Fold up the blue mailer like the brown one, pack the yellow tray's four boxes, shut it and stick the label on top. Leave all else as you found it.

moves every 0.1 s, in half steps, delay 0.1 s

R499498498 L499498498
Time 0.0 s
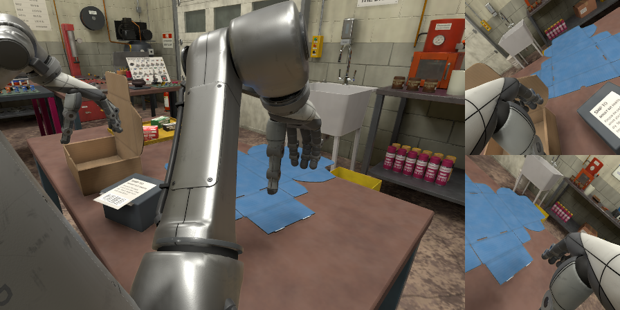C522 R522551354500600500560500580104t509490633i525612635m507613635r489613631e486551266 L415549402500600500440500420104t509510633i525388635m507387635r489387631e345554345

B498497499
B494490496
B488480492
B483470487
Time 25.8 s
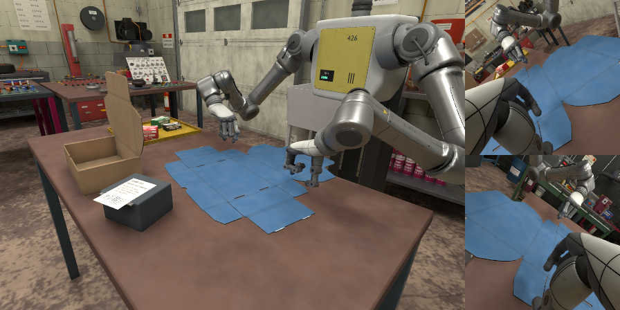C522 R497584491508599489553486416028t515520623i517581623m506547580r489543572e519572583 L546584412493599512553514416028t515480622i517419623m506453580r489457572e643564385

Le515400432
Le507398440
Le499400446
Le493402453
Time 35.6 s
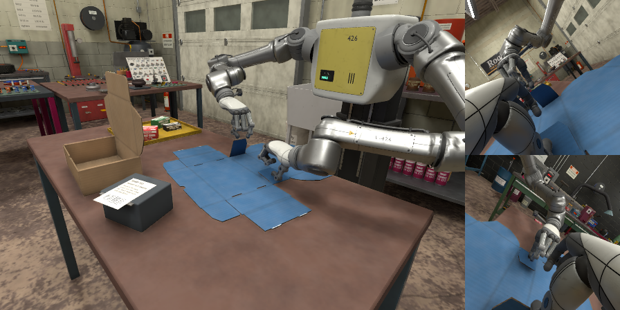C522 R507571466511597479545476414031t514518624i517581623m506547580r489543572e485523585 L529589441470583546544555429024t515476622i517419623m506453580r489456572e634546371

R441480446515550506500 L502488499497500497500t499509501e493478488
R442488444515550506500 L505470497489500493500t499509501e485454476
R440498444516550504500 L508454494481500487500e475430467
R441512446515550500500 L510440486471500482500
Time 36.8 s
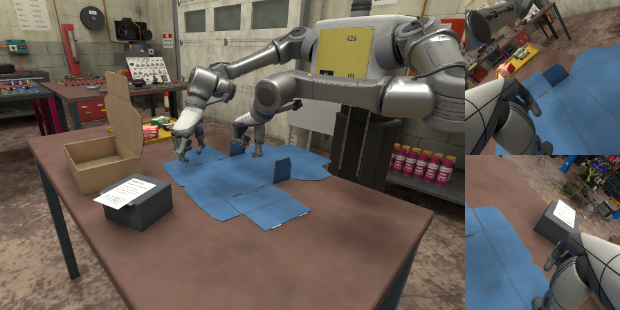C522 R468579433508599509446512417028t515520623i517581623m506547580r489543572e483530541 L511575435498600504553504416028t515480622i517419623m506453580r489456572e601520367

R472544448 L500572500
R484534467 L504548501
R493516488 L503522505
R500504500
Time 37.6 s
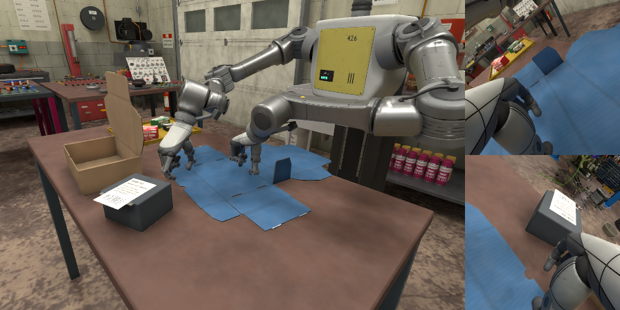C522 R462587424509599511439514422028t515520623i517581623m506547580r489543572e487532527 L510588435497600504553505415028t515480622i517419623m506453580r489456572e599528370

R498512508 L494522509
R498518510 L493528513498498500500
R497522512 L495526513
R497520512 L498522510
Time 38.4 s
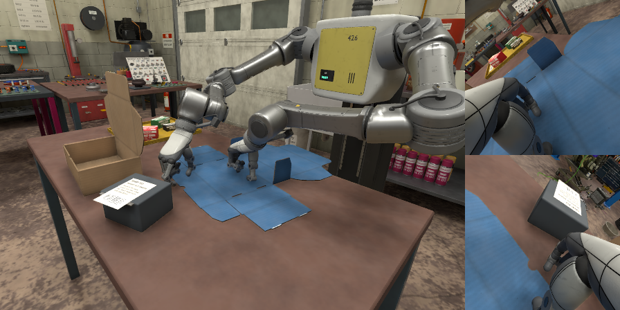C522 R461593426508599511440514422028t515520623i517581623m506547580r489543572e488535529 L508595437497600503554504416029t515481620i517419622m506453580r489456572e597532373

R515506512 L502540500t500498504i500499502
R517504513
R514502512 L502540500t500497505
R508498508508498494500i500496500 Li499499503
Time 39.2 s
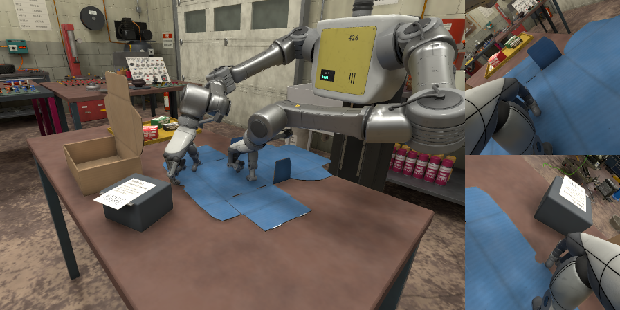C522 R466590429515597519440524423033t515520623i515592625m506547580r489543572e488534528 L508595437497600502554503416029t515481620i517420622m506453580r489456572e597532373

R511458507516496487500i503481496e492460475
R511466507511494490500i503478495e491466485 Lt500495506
R507478504503494497500i504475494
R487498493493498504500i504475494 Li499498503
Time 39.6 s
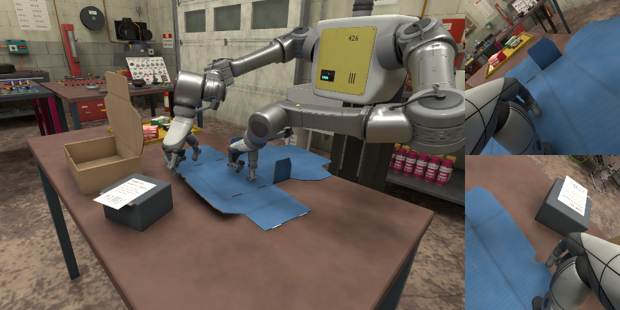C522 R467582430520594527444534425032t515521623i515591625m506547580r489543572e486526523 L508594437497600502554503416028t515480621i517419623m506453580r489456572e597532373

R469520484483502512500i504477494 Lt500495505i499497503
R467550483475504516500i500498500
R480570491477502517500i498510504
R501558504485500511500i498512504
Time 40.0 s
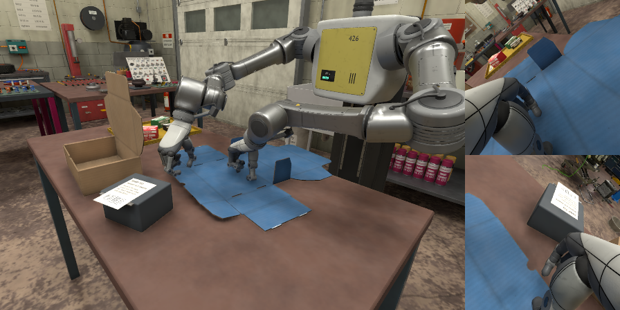C522 R462589427512598515440519422022t515520623i519570620m507547580r489543572e487530525 L508594437497600502554503416028t515480621i517419624m506453580r489456572e597532373

R515526512i499508502 Li499497502
R519504515i499504501
R519496515 Lt501495504
R515484512502500499500i500499500
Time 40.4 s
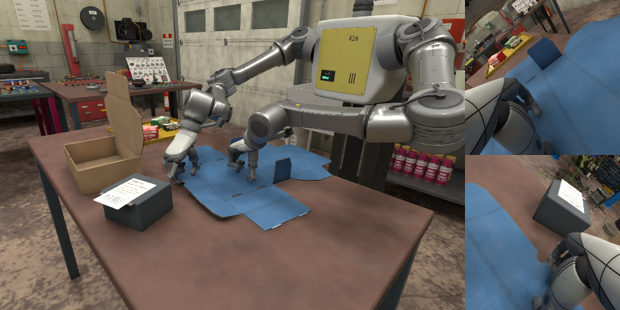C522 R465594429508599511440513421028t515520623i516583624m506547580r489543572e488537531 L508594437497600502554503416028t515480621i517419624m506453580r489456572e597532373

R514472510503498497500
R514462510505496495500i500497499
R517458515508494494500 Lt501494504
R524458520510492492500i501495499
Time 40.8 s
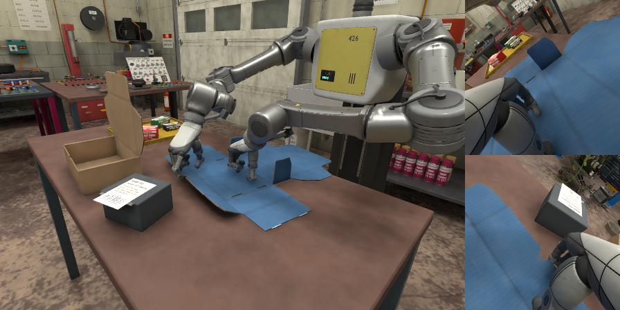C522 R469587431510599514441517421029t515520623i516585624m506547580r489543572e487535533 L508594437498600502554503416028t515480621i517419623m506453580r489456572e597532373

R527462525510490492500i501494499e485468509
R528472530513488491500i501492498e485468509 Li498497502
R531482533515488489500i501491498
R531492533517490488500
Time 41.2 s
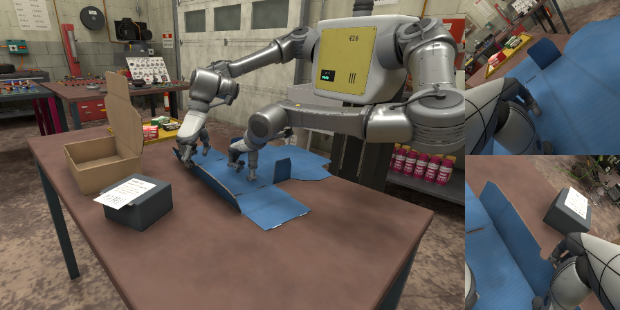C522 R475580436514596523448527419030t515520623i516585624m506547580r489543572e484529535 L508594437497600502554503416028t515479621i517418623m506453580r489456572e597532373

R529500534517490488500i501491498 Li498498502
R527510532517490490500i501491498
R526518529517490490500
R523522524517490492500i501492499
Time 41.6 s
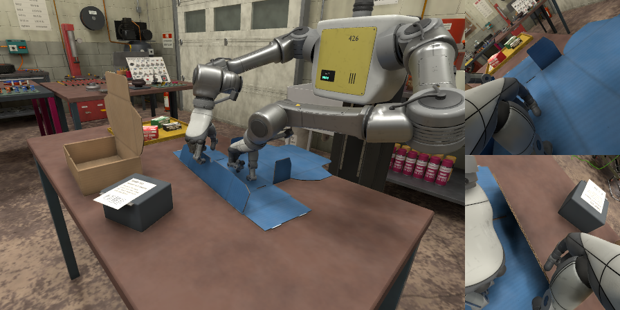C522 R482580443518592535456539419028t515520623i517582623m506547580r489543572e483526535 L508594437498600502554503416028t515479621i516418623m506453580r489456572e597532373

R517522521512492493500
R511520513507494496500
R508520510507496496500i500496500
R506520510i500496501
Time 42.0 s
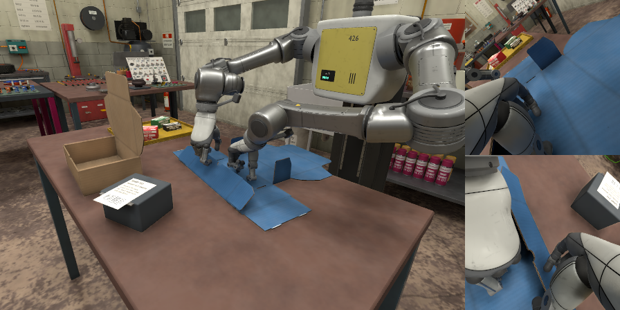C522 R484582446519589542462546420027t515520623i517579622m506547580r489543572e483526534 L508594437498600502554503416028t515479621i516418623m506453580r489456572e597532373

Ri500497502
hold
Ri500498503
hold
Ri500499503 Li499499502
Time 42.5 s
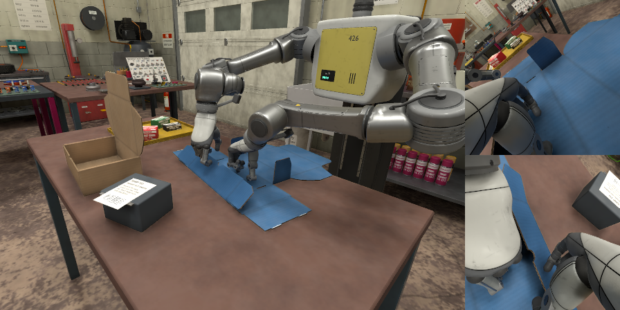C522 R485582446520589542462547420027t515520623i517579622m506547580r489543572e483526534 L508594437497600502554503416028t515479621i516418623m506453580r489456572e597532373

hold
Ri500500503 Lt501494503
hold
Ri499501503
hold
Ri499502504
Li499499503
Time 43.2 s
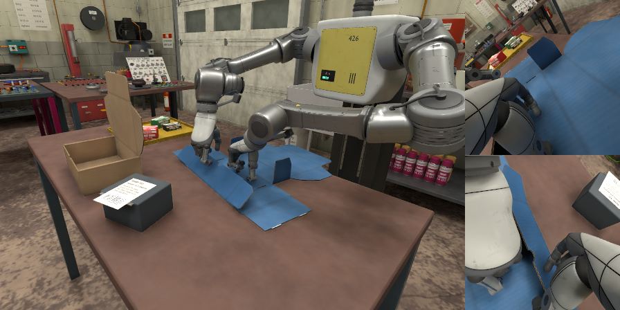C522 R485582446519589542462546420027t515520623i517579623m506547580r489543572e483526534 L508594437497600502554504416028t515480621i516418623m506453580r489456572e597532373

hold
Ri499503503
hold
Ri499504503
hold
Ri499504503 Lt501493503
Ri499505503
hold
hold
Ri499506503 Lt501492503
hold
hold
Ri499506503
Ri499507503
hold
hold
Ri499507503
hold
Ri499508503 Lt501491503
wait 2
Ri499508503
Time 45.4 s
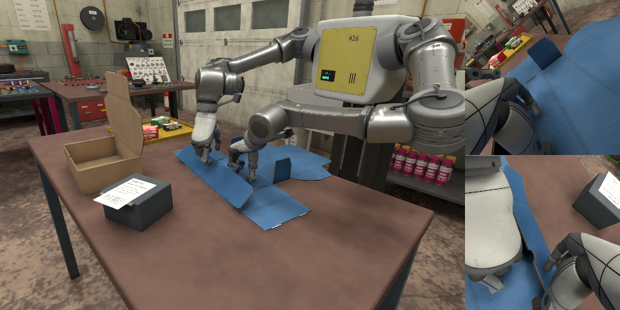C522 R485582446519589542462546420027t515520623i517581623m506547580r489543572e483526534 L508594437497600503554504416028t515480621i516418623m506453580r489456572e597532373

hold
hold
Ri499509503
Lt501491502
Li499500503
Ri499509504
hold
hold
hold
Li498498503
Ri499510504
hold
Lt501492503
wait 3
Li498498503
Ri498510505 Li498497503
Lt501493503
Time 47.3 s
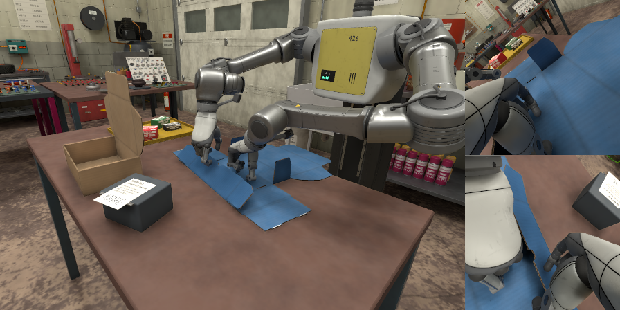C522 R485582446519589542462546420027t515520623i517581623m506547580r489543572e483526534 L508594437497600503554504416026t515478620i517419623m506453580r489456572e597532373

Ri498511505
hold
R500520506503500497500 Lt501494503
R497512503496502501500i499511503
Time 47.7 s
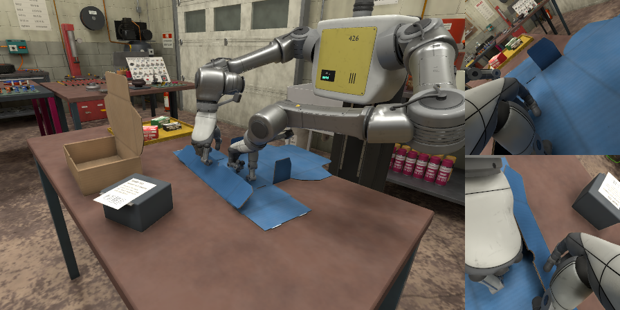C522 R485582446519589542462546420027t515520623i516581624m506547580r489543572e483526534 L508594437497600503553504416026t515478620i517419623m506453580r489456572e597532373

R492502498488504505500i499511503
R483490487481508510500i499508501
R472474479477510511500i500502500
R464452481472508512500i501498499 Lt500495503
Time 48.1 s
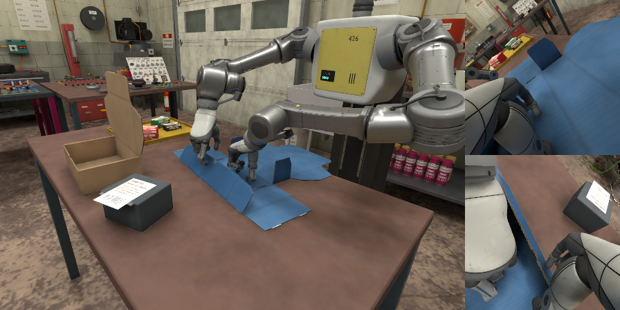C522 R483580444516594531456535417033t515520623i515592627m506547580r489543572e483527538 L508594437497600503554504416026t515478620i517419623m506453580r489456572e597532373

R462438488468500513500i501495499
R460452502463486509500i501493498
R461476515462472505500i501493498
R460492521460466502500i501494498
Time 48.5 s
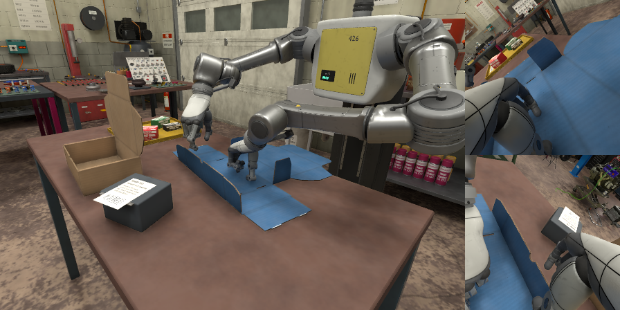C522 R475569441508599508459511409030t515520623i516586625m506547580r489543572e481527546 L508594437497600503554505416026t515478620i517419623m506453580r489456572e597532373

R462496521460464502500e506510582 Lt500496503i498496504
R462498521460464502500
R460496521460464502500
R457498522460464502500
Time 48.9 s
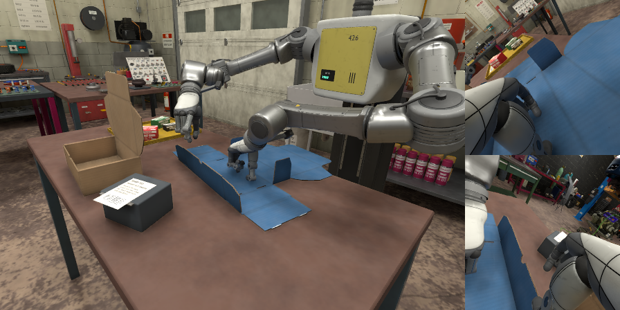C522 R468567445507598482484483403028t515520623i517581624m506547580r489543572e482529563 L508594437497600503554505416027t515479620i517420623m506453580r489456572e597532373

R457498522460464502500
R458498520460466502500
R456496520460466502500
R458498518460464502500 Li498494503
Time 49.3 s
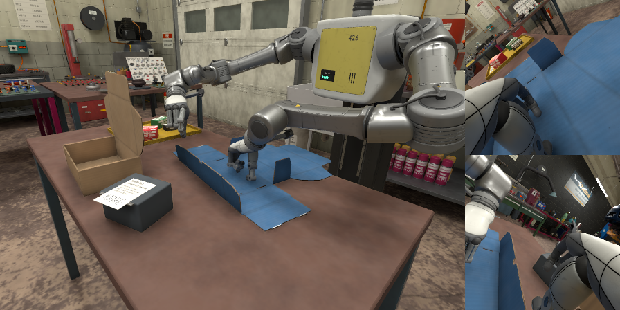C522 R459566448512590457509456411028t515520623i517581624m506547580r489543572e484529571 L508594437497600503554505416027t515479620i517420623m506453580r489456572e597532373

R462502521462464503500 Lt500496503
R464514528475476502500
R467524531 L502544500500500498500
R480520522
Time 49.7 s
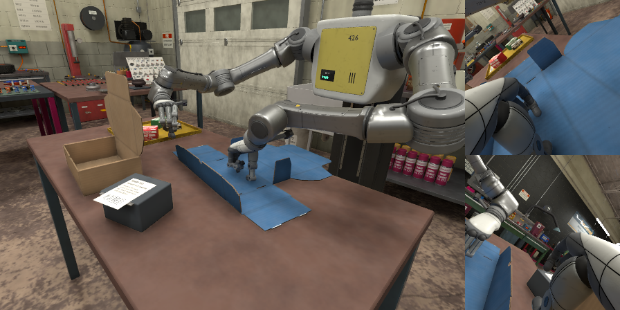C522 R452566453520578441527438426028t515520623i517581624m506547580r489543572e487539566 L508594437497600503554505416027t515479620i517419623m506453580r489456572e597532373

R492510508 Li498494504
hold
hold
Li498493504
hold
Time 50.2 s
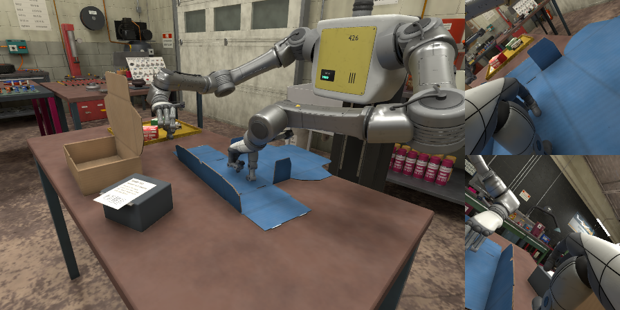C522 R450568455520579442527438426028t515520623i517581624m506547580r489543572e488540565 L508594437497600504554505416027t515479620i517419623m506453580r489456572e597532373

R496502499 Lt500497503
R494504499
hold
hold
hold
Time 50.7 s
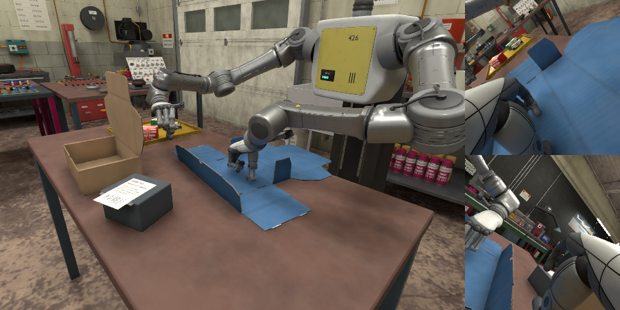C522 R450568455520579442527438426028t515520623i517581624m506547580r489543572e488540565 L508595437497600504554505416027t515479620i517419623m506453580r489456572e597532373

R496516499 Li498492504
R494532499
R491546496 L501542502
R489552493
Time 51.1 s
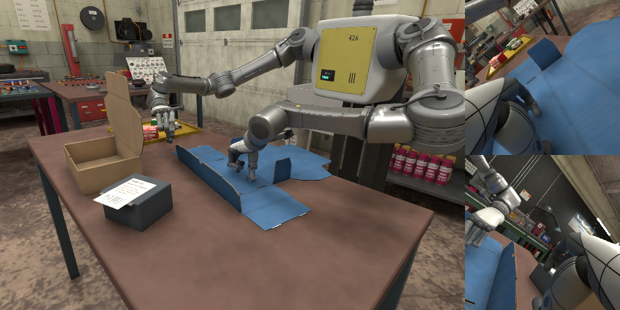C522 R450572454520579442527438426028t515520623i517581624m506547580r489543572e488541564 L508595437497600504554505416027t515479620i517419623m506453580r489456572e597532373

R491548494500500498500
R498538501
R520516526 Li497491504
R544498548e515510580
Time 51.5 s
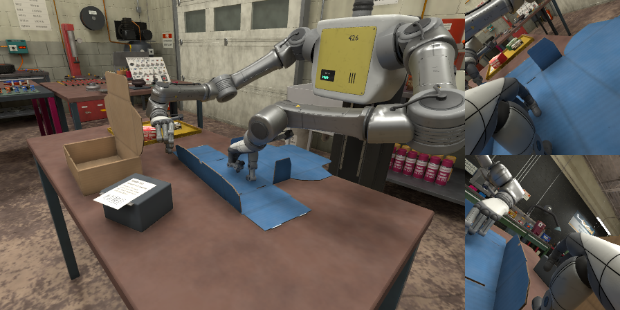C522 R449580454521579442526438426028t515520623i517581624m506547580r489543572e490545559 L508595437497600504554505416027t515479620i517419623m506453580r489456572e597532373

R557492552e518506591
R563498537e520508575
R565502519e521510555
R565502504t500500499e519510540 Li497490504
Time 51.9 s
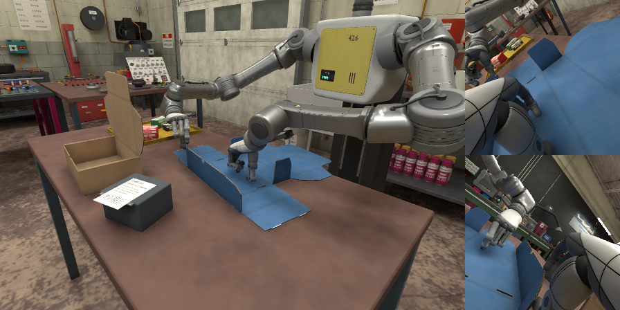C522 R462579463520579442526439426028t515520623i517581624m506547580r489543572e493547576 L508595437496600504554505416027t515479620i517419623m506453580r489456572e597533373

R563502489e513508524
R557502477e508508510
R548500465e501506494
R540500456e496504483
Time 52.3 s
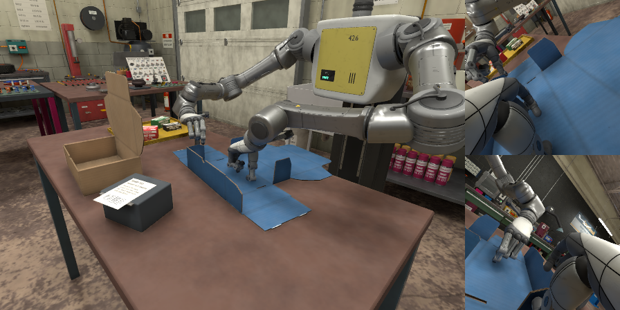C522 R474579460520579442526439426029t515519622i517581624m506547580r489543572e496548582 L508595437497600504554505416027t515479620i517419623m506453580r489456572e597533373

R527496449 Li497489504
R515490442t500501500
R500490436
R488492435
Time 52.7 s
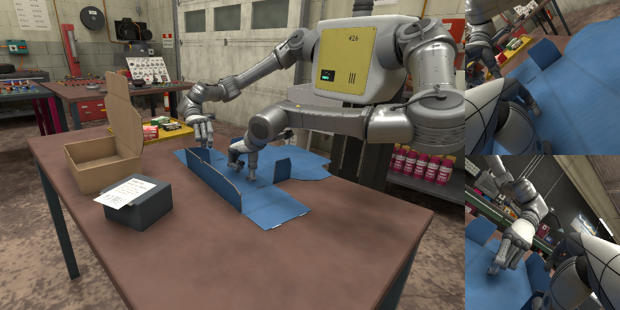C522 R480578449521579442526438426029t515519622i517581624m506547580r489543572e495549576 L508595437497600504554505416027t515479620i517419623m506453580r489456572e597533373

R478500439t500502501
R471504443
R467510450
R469512461t500501500 Li497488505
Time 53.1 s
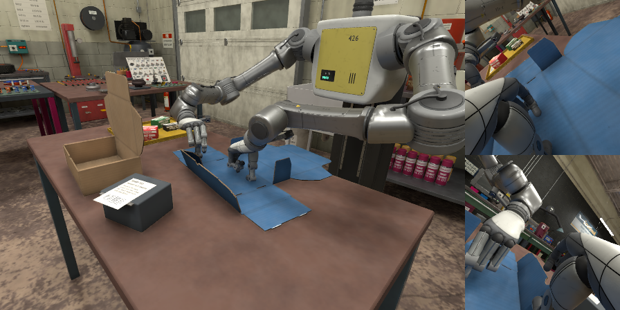C522 R475577436521579442526438426027t515521623i517581624m506547580r489543572e492549563 L508595437496600504554505416027t515479620i517419623m506453580r489456572e597533373

R475512477e496494466
hold
R512496519
R529486547t500499500 Lt500497504
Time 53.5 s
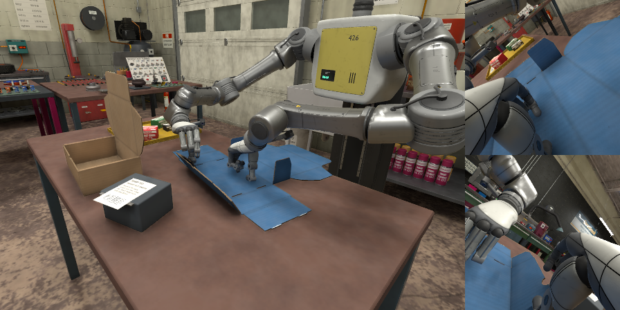C522 R472579432521579442526438426027t515521622i517581624m506547580r489543572e492548555 L508595437496600504553506416027t515479620i517419623m506453580r489456572e597532373

R525472572
R507460586 Li497488504
R486456587500498500500e496470580
R475460584504496501500
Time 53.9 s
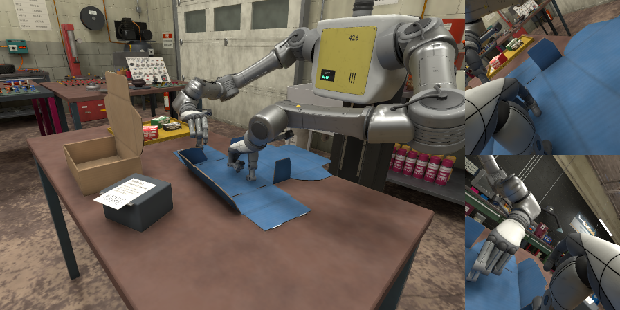C522 R476572447520579442526439426027t515521622i517581624m506547580r489543572e492547571 L508594437496600504553505416026t515478620i517419623m506453580r489456572e597532373

R471478575515492506500
R475500566524488510500
R476514562530486514500 Li497487504
R477518560532484514500 Lt500498504
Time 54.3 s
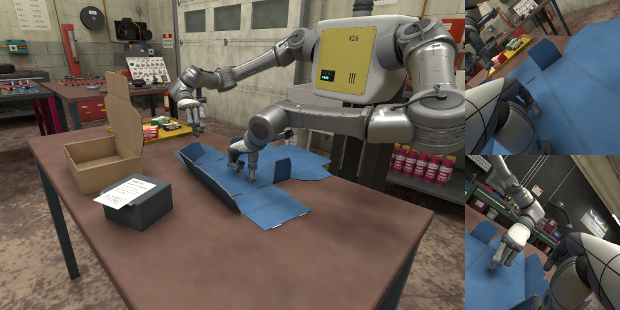C522 R472569463518586453534449421028t515521622i517581624m506547580r489543572e490538582 L508594437496600504553505416026t515478620i517419623m506453580r489456572e597533373

R479520561532486512500
R479520561530486514500
R479524561530486514500e488458507
R477528558530486514500
